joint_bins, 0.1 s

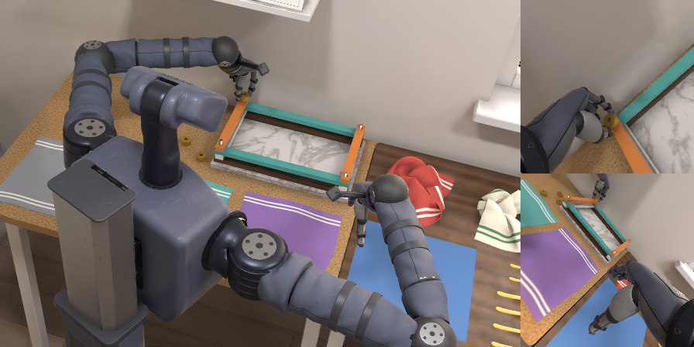R joints 92 83 -78 133 -87 63 -170, 405 -245 932, 0 0 -100, 74 67 0, 96, tips 15 -12 123, 21 106 124, 4 106 125, -13 107 122, -28 104 102. L joints 85 50 -84 95 55 -74 62, 636 271 870, 0 0 -100, -97 -22 0, 8, tips 7 -31 125, 24 -63 126, 7 -44 69, -10 -42 61, -22 -41 56. Torso joints 565. Base. Camera -674 -733 2144, 59 42 -69, 63 -77 8

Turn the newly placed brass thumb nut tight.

128 128 128 128 128 128 128 255 128 128 128 128 128 128 128 128 128 128 128 128 128 128 128 128 128 128 128 128 128 128 0 125 132 129 130 124 130 128 128 128 128 128 128 128 128 128 128 128 128 128
